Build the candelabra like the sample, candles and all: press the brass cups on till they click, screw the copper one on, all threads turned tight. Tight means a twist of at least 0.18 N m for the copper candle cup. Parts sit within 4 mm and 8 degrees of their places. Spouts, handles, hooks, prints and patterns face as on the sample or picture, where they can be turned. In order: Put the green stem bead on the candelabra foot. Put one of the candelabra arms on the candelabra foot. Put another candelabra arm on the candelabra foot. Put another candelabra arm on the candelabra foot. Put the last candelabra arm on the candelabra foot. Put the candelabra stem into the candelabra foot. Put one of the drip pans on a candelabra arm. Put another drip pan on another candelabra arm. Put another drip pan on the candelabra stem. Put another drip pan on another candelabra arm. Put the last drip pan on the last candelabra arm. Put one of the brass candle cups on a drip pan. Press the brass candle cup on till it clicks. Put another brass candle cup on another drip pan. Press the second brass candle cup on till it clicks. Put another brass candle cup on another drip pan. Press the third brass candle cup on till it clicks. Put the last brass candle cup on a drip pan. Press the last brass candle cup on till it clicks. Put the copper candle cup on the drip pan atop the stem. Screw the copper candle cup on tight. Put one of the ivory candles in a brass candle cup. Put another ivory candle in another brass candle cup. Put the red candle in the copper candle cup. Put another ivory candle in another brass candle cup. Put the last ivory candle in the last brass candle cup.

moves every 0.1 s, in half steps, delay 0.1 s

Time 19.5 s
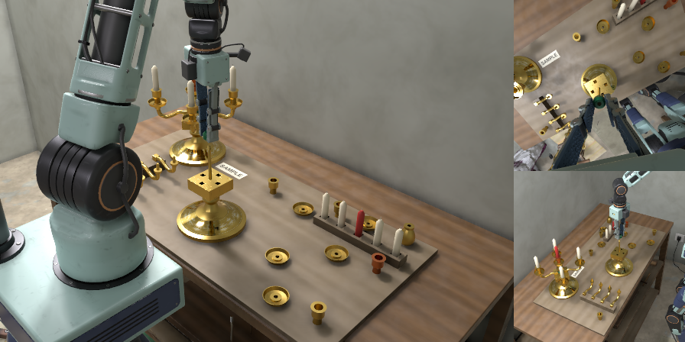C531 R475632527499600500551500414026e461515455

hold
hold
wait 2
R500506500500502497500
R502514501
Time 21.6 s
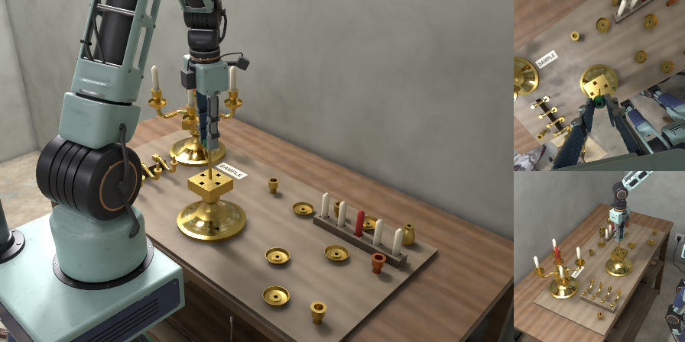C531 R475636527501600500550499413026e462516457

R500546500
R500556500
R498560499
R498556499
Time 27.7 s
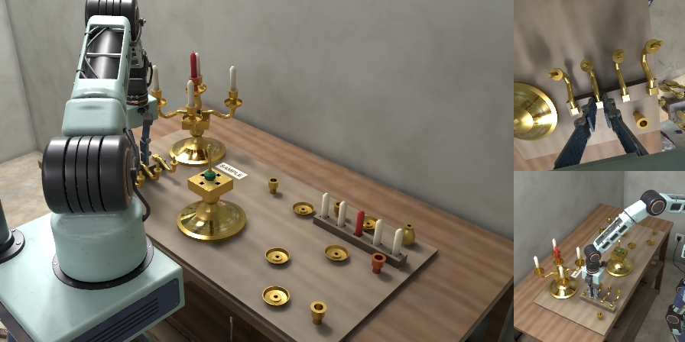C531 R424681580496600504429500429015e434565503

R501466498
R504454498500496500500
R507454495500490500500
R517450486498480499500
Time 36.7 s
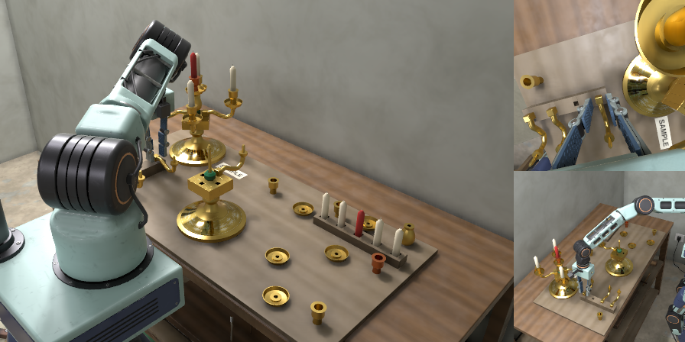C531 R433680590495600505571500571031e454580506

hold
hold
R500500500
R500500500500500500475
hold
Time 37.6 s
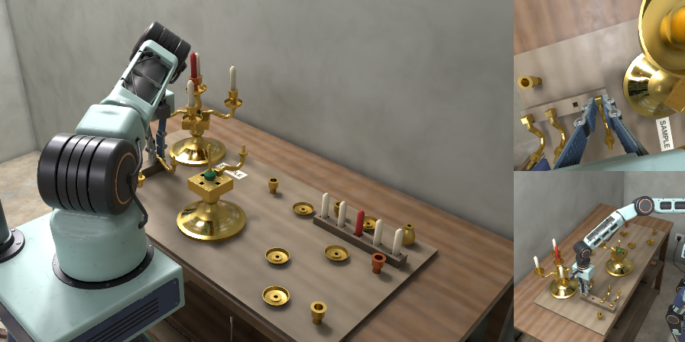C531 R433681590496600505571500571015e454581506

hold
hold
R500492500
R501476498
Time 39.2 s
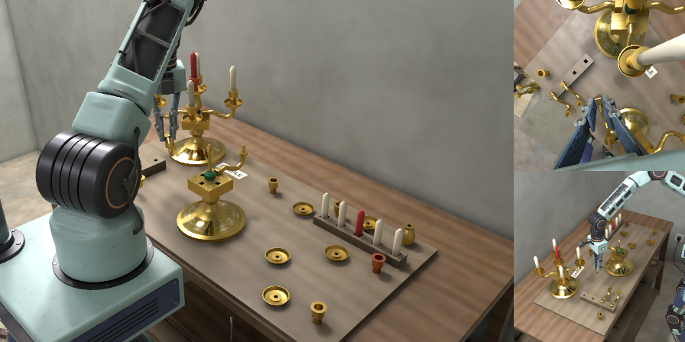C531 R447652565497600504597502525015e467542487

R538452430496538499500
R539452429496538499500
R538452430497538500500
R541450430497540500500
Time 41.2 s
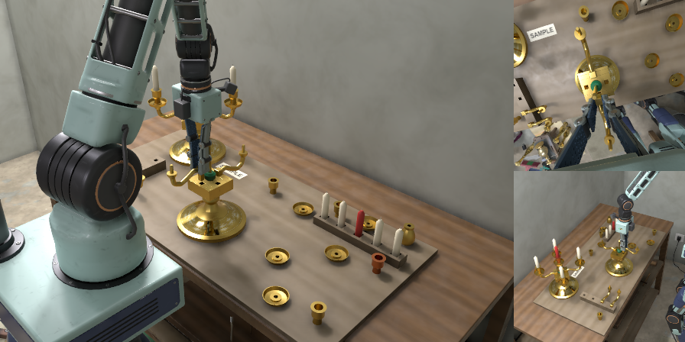C531 R470650522500600499571500429015e467519460

R500506500
R502512501
R502516501
R500514500500502500500
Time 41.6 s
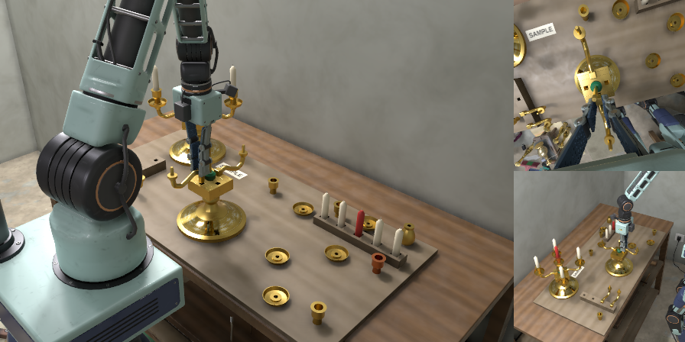C531 R470652523500600499571500429015e467520461

hold
R500502500
R500500500
hold
R500502500
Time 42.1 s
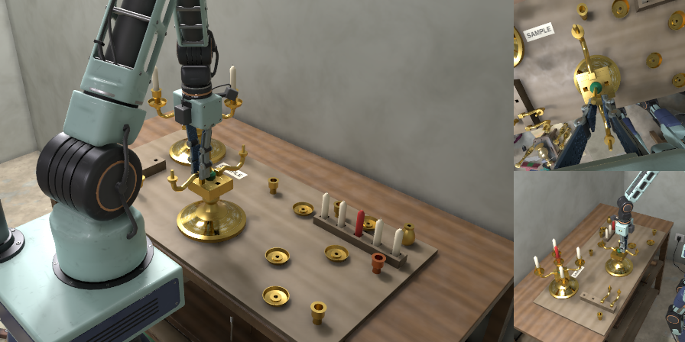C531 R470654522500600499570500429015e468520462

R500512500
R500520500
R500520500
R500512500
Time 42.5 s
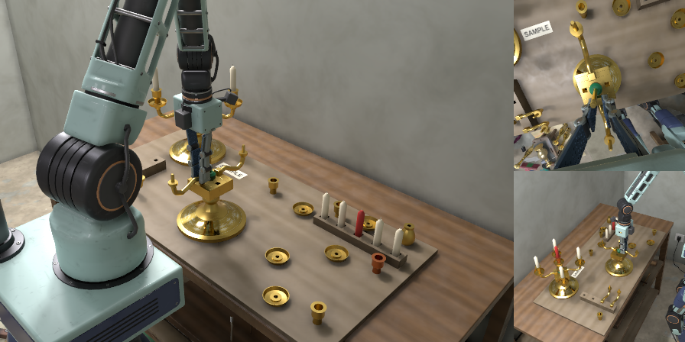C531 R470657522500600499570500429015e468522464

hold
R500502500500500500511
hold
hold
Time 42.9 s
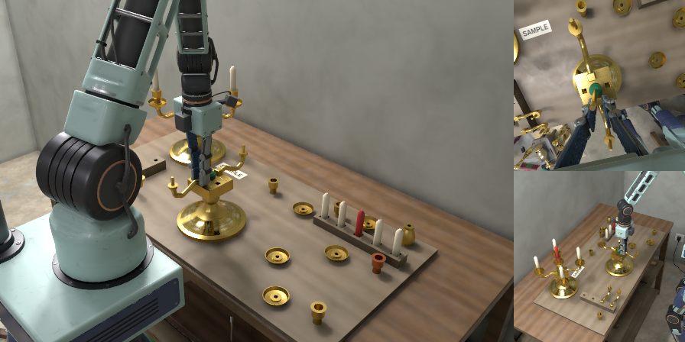C531 R470658522500600500570500429018e468522465

hold
R501496498
R500480500
R500460500500496500500
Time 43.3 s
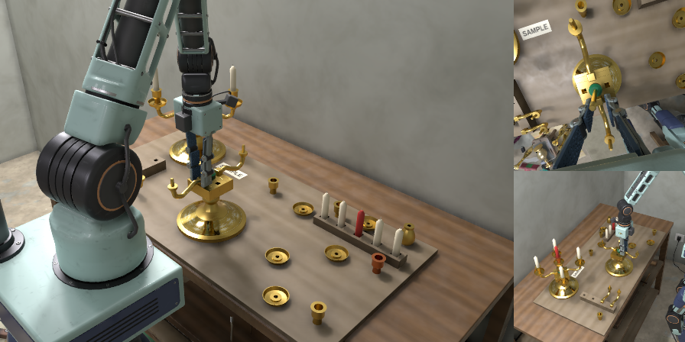C531 R470657522500600499570500429026e468522465

R500436500500482500500
R500418500502468501500
R500408500502462501500
R495416503500462500505
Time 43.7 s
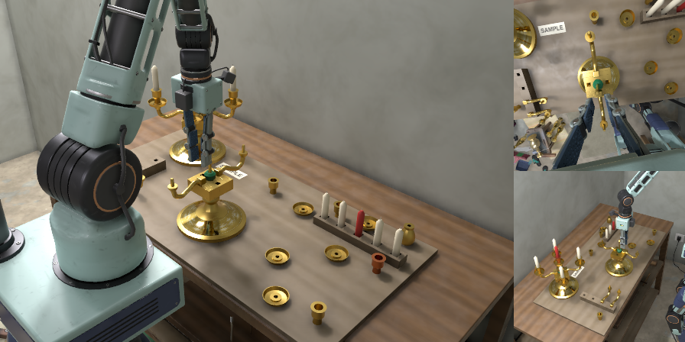C531 R470642522500600500581501441026e466517457

R480442517500466500500
R464474530499468502500
R451508542500466503500
R441530552502464501500
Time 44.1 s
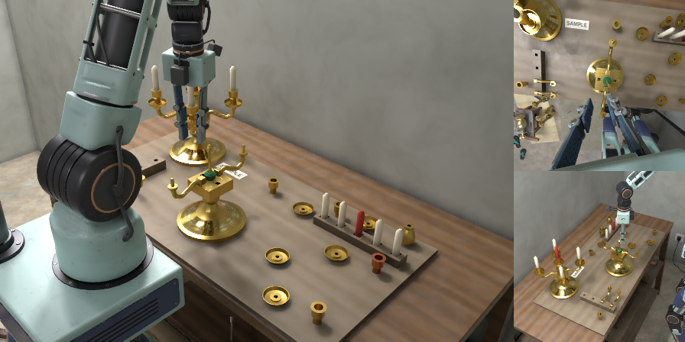C531 R464632527499600500593501464031e464514452

R434540554503462500500
R434542554503460500500e509538560
R435540552504460501500
R438540552504462501500
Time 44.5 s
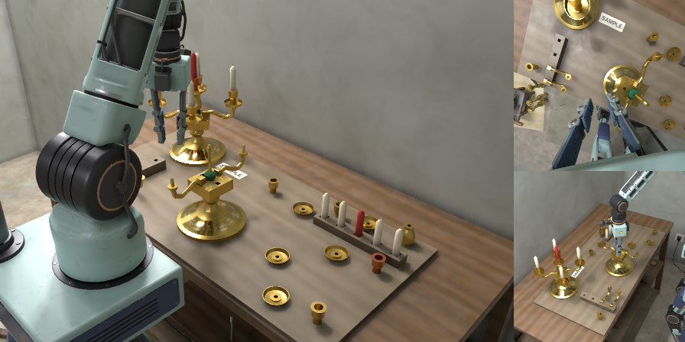C531 R451640539498600501600502493031e466521465

R435540552504460501500
R434542554503460500500
R434542554503460500500
R435540552504462501500
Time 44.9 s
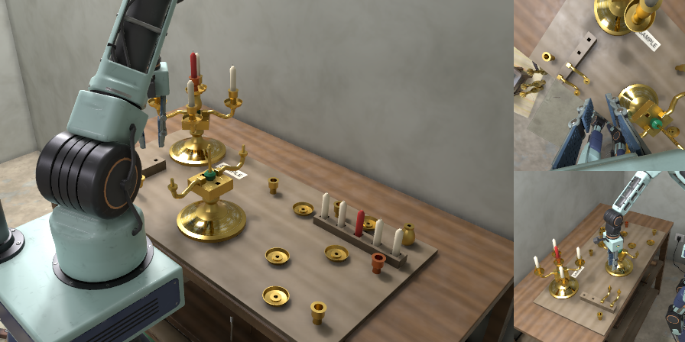C531 R437649550498600502597502522031e464531478

R438540552504462501500
R436540554504460501500
R434542554504460501500
R436542551506462500500
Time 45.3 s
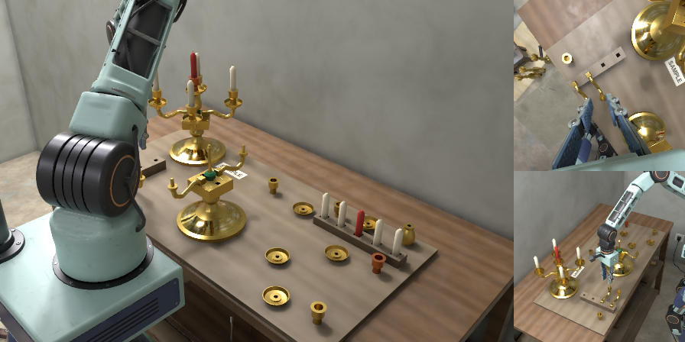C531 R423658562496600503587502550031e460544490

R454546539504466498500
R470548527504470498500
R487538512504482501500
R496522502503492503500
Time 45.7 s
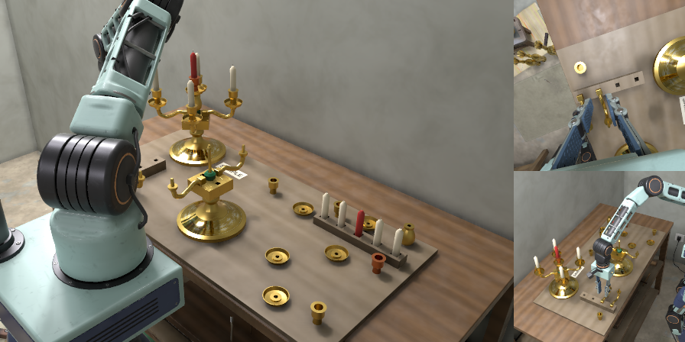C531 R414668570497600504572500569031e453556499

R501508498502498501500
hold
hold
R500500500
hold
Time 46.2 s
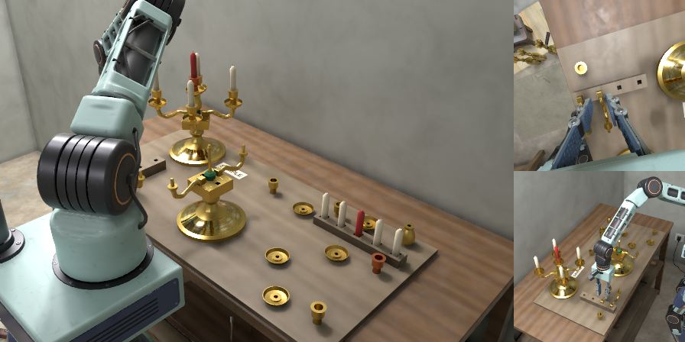C531 R414670570496600505571500571031e453558500

hold
R500514503
R500530503
R500544503498500499500e500532513
R500544503
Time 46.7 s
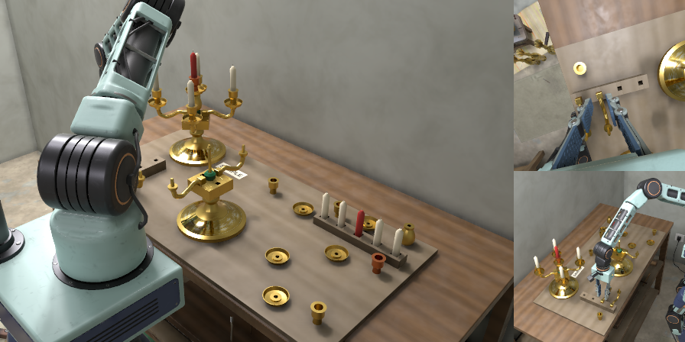C531 R414673570496600505571500571031e453560501

R499536502
R499522502
R500510500
hold
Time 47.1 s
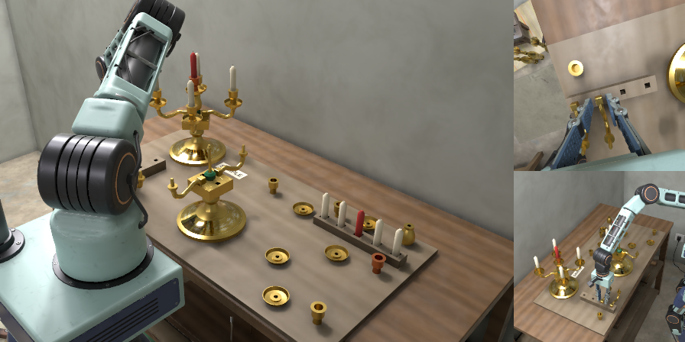C531 R414681571496600504571500571031e452565503

hold
hold
R500500500500500500475
hold
hold
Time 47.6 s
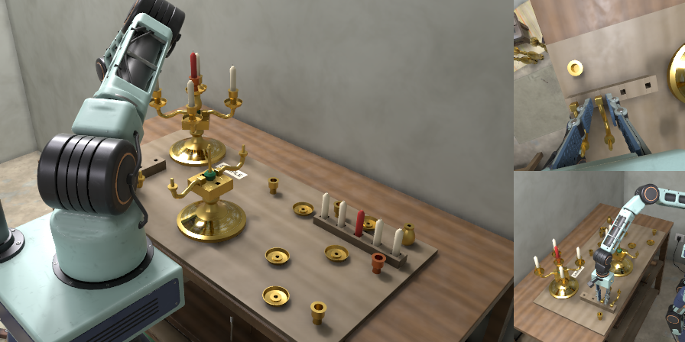C531 R414681571496600504571500571030e453565503

hold
hold
hold
R500490500
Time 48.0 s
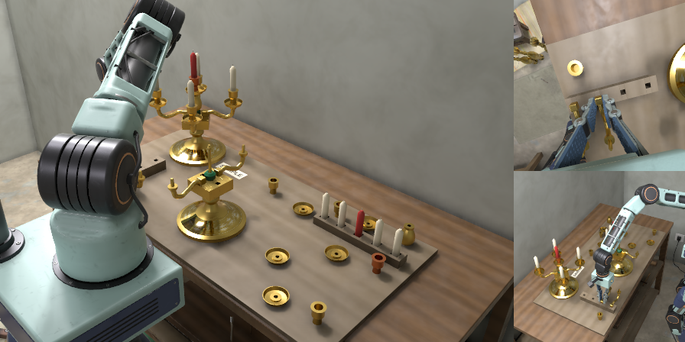C531 R414681571496600504571500571015e452565503

R500476500
R501462498
R501458498
R509452492
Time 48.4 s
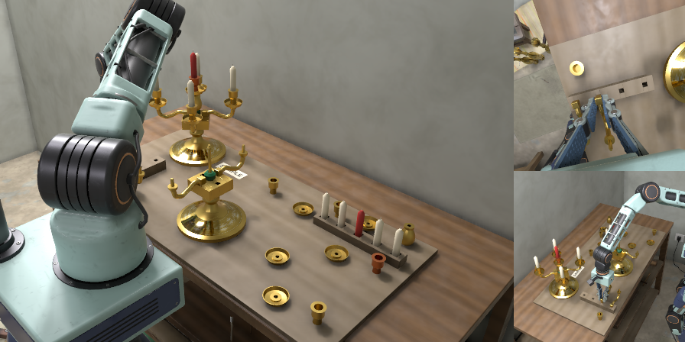C531 R414677571496600504571500571015e453563502

R521440484
R540430474
R558432460497500500500
R568434453496500499500
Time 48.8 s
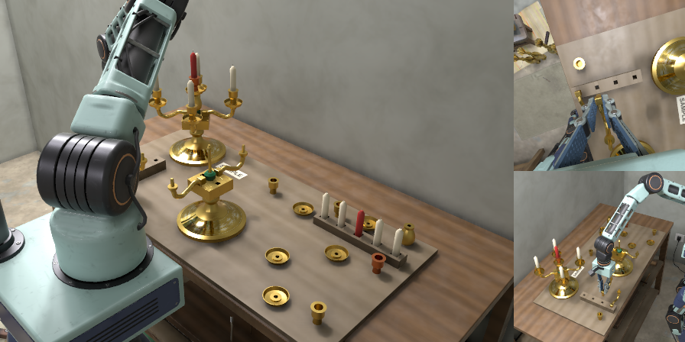C531 R419665567496600505571499571015e457553496

R571434450
R572434448e547444441
R572436448497500497500e544448438
R574436450
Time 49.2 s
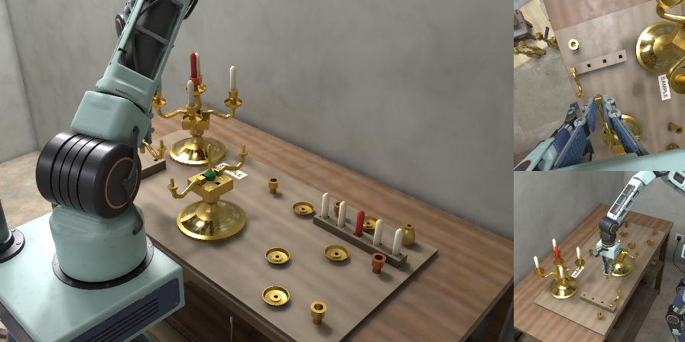C531 R433651556497600504571500570015e467539484

R573436451
R571436450
R571434450496500499500
R574436450
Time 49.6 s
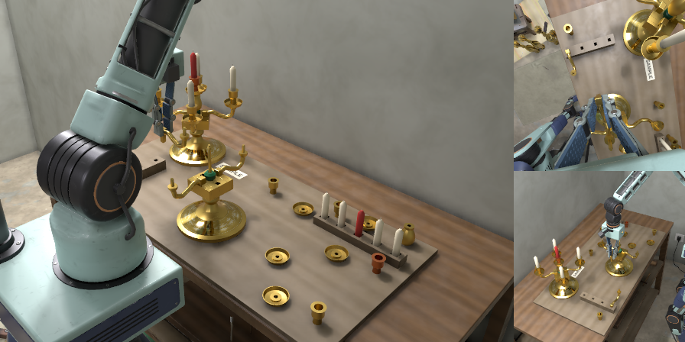C531 R449637545497600503571499571015e474527469

R574440450497500497500
R576450447
R580466445
R575498448496500499500
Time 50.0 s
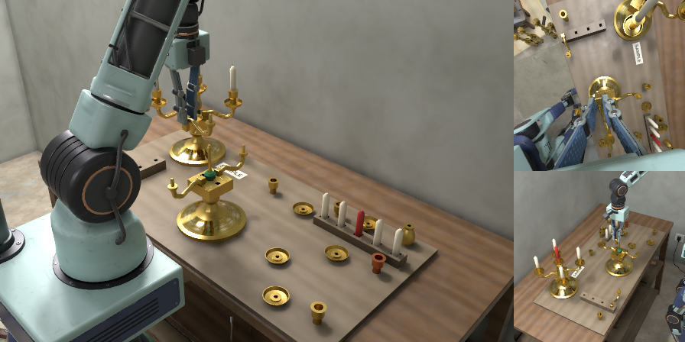C531 R465624534498600502571500571015e475519453

R564538455
R547572469
R528592482e537526521
R512594489500500497500e534532534
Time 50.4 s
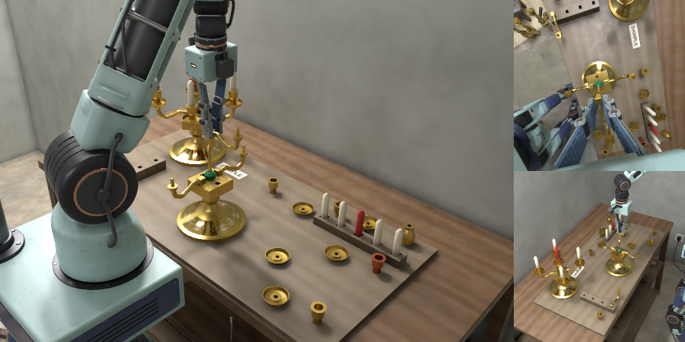C531 R478631524498600500571501571015e479518447

R503580497
R498558499498500499500
R500532500498500499500
R500514500
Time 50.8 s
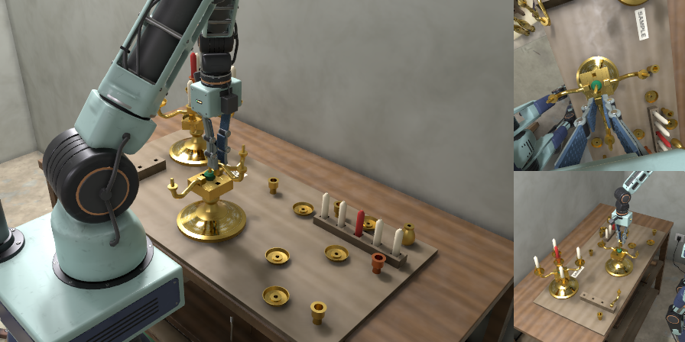C531 R480648522499600499571501571015e485524454

hold
R500500500
hold
hold
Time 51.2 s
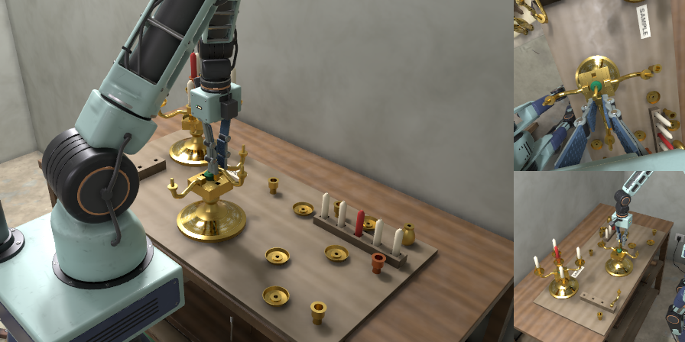C531 R480650522500600500571500571015e486525455

hold
R501506498
R503512500
R503516500498500499500
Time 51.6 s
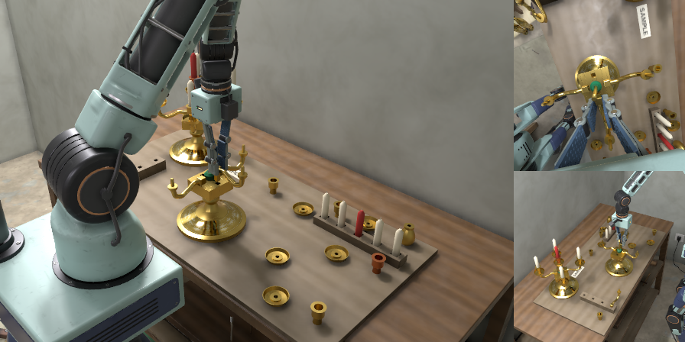C531 R480651522500600499571501571015e486525455

R500516500
hold
R500502500
hold
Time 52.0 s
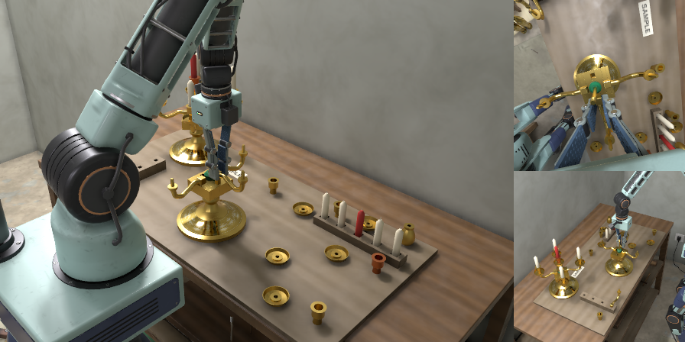C531 R480654522500600499571501571015e486527457

R500500500
R500502500
R500512500
R500522500
R500520500
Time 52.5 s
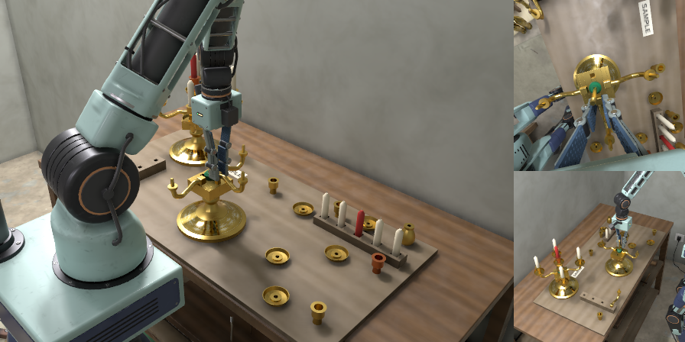C531 R480655522500600499571500570015e487527458

R500512500
hold
R500504500500500500511
hold
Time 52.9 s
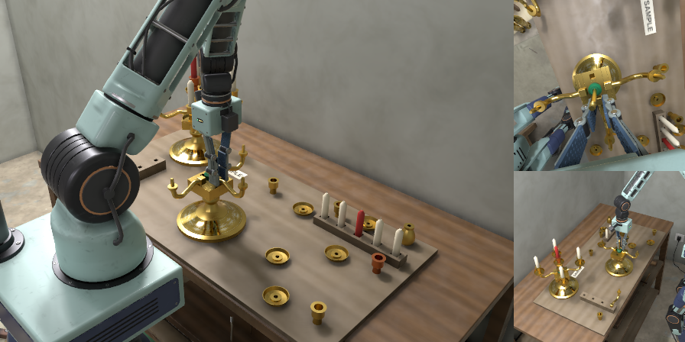C531 R480658522500600499571500571015e487529459

hold
hold
R500496500
R500482500
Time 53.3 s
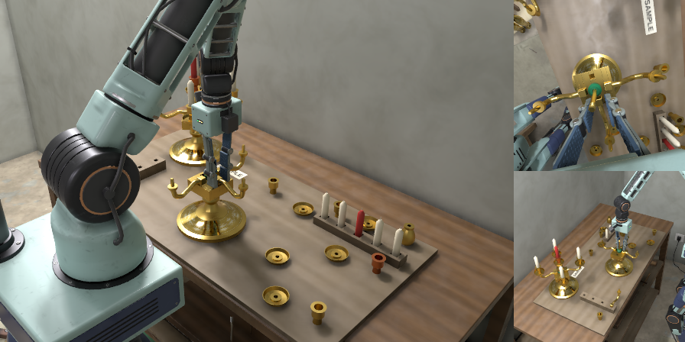C531 R480658522500600499571501571026e487529460

R500462500
R500432500
R500408500502500501500
R499396502
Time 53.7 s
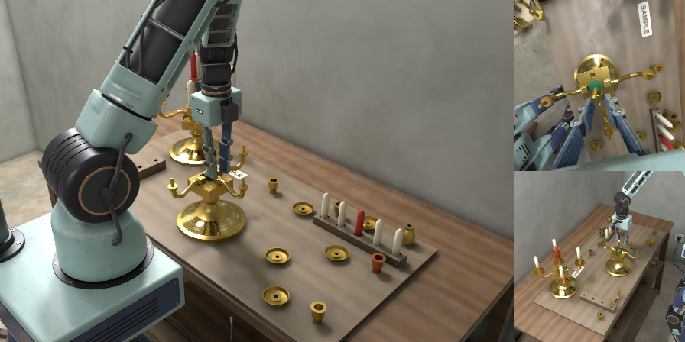C531 R480650522500600499571500571026e485525455

R495396503502500501505
R474418512
R454450521
R431492536e491508526
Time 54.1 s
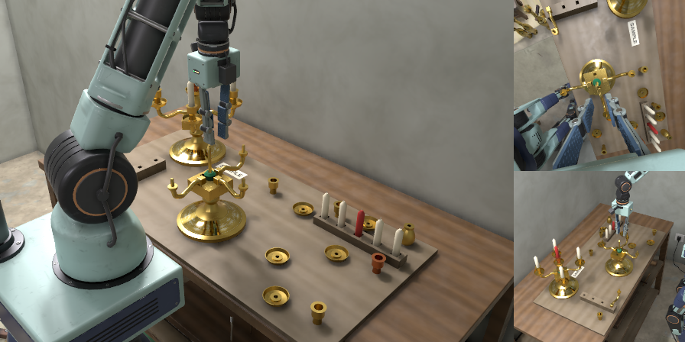C531 R478629523500600501571499571031e478517446

R414524543502500501500e498520548
R410544542e494524560
R409548543503500503500
R410550542
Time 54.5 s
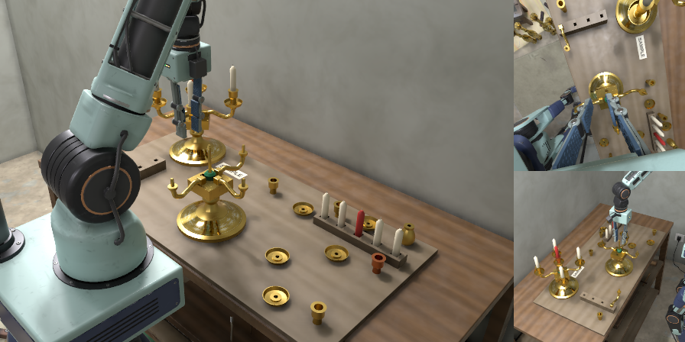C531 R461632532499600501571500571031e476520456

R413550541
R411550543503500503500
R410548542
R410548542
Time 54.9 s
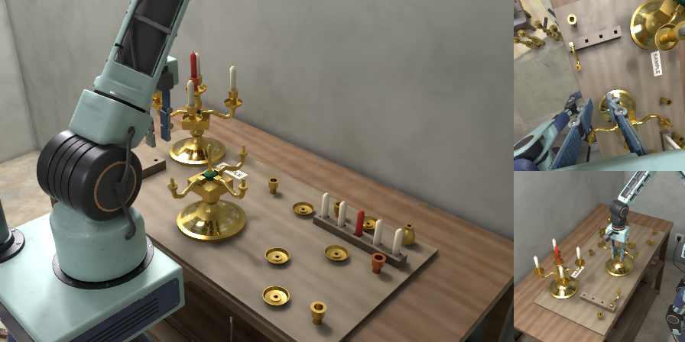C531 R442643542498600502571500570031e471528471

R411548543503500503500
R411550543
R413548541
R413548541
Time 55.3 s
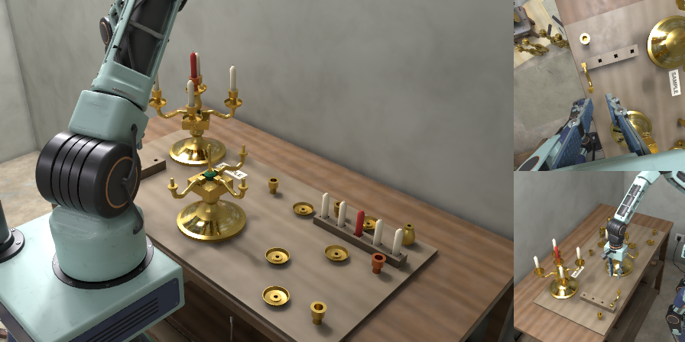C531 R423653551497600503571500570031e462538485

R418548538503500503500e454554545
R440550528e468548535
R466548516504500501500
R486538507
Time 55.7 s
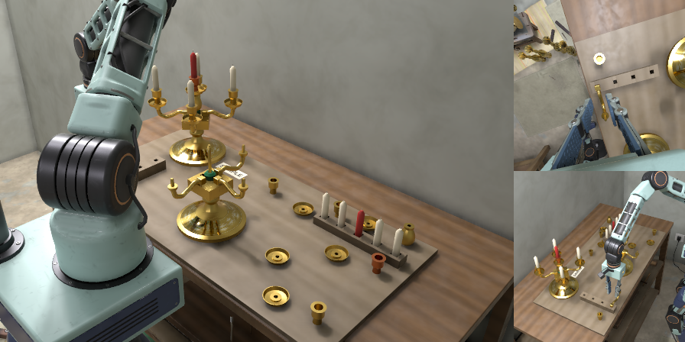C531 R406664559496600503571500570031e452549496

R496524502
hold
hold
R500500500
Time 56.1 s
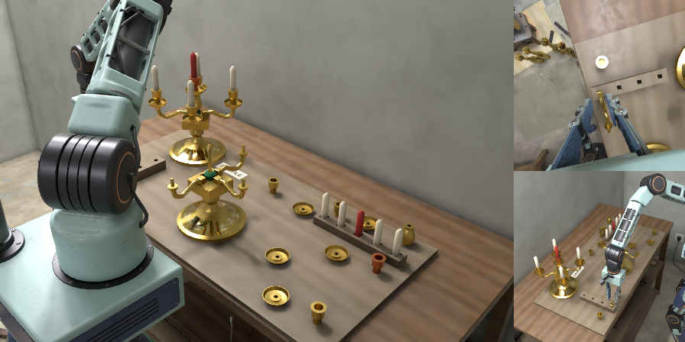C531 R404670560496600505571499570031e450553498

hold
hold
hold
R502514501
R503530503499498502500
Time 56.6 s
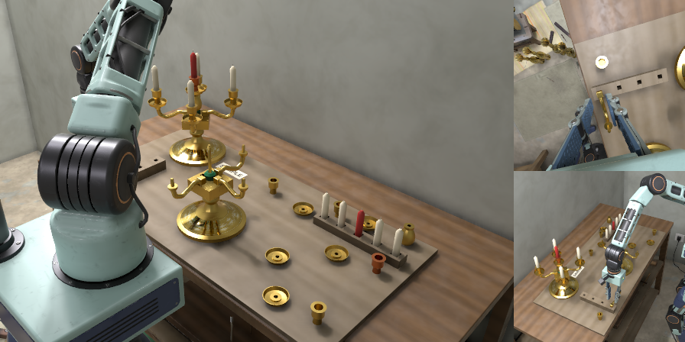C531 R404670560496600505571499570031e450552498

R500544503
R500544503500500500500
R497536500
R499522502
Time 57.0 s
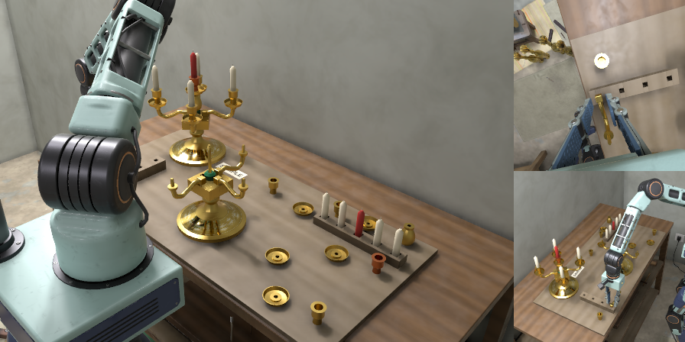C531 R405679561496600504570500571031e449558500

R500512500
hold
hold
R500498500500500500475
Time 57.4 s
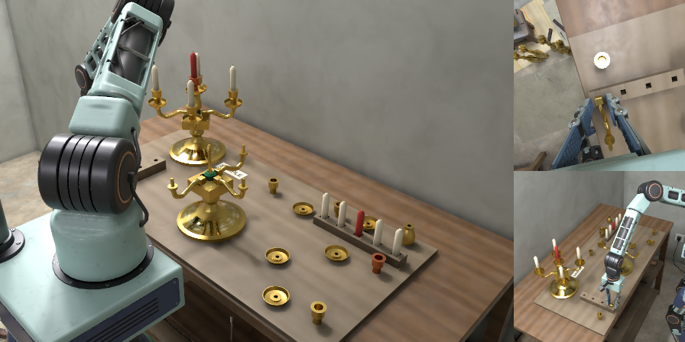C531 R405681561496600504571500571031e448560501

hold
hold
hold
hold
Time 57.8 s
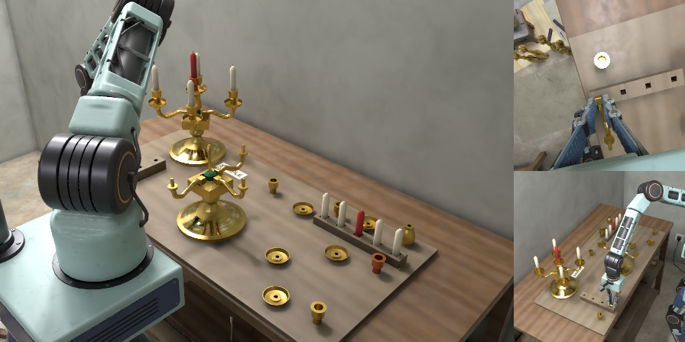C531 R405681561496600504570500571015e448559501

hold
R500498500
R500484500
R501468498
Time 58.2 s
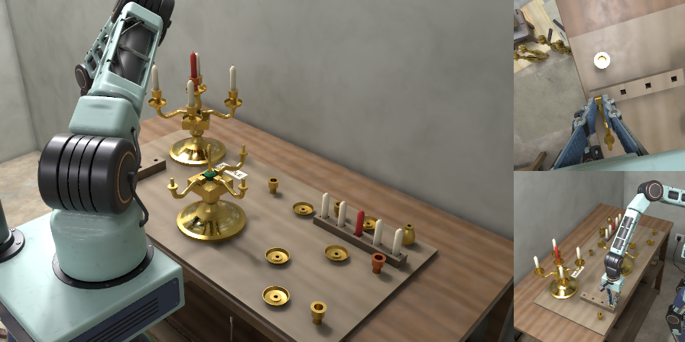C531 R405681561496600504571500571015e449559501

R501460498500506500500
R503462497500514500500
R507464498497526500500
R512468495497534500500
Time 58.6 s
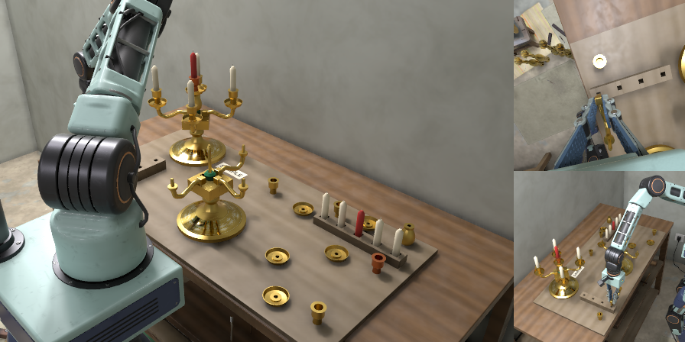C531 R405673560496600505575500566015e449554499

R519474493497538500500
R525480489497538500500
R529484488497538500500e514480486
R530486489497538500500e514482486
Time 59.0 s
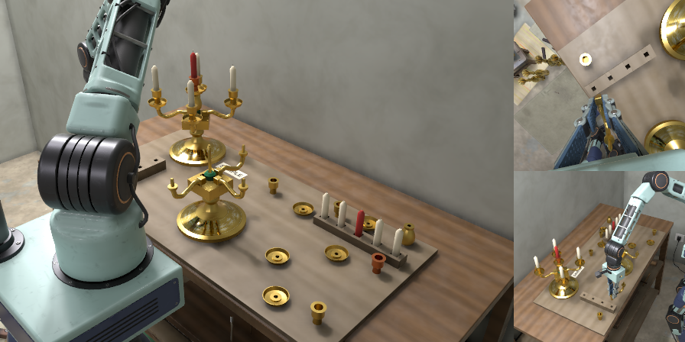C531 R409668559497600504591501542015e449548495

R530488489496538502500
R530488489496538502500
R532488487497538500500
R532488487498538499500
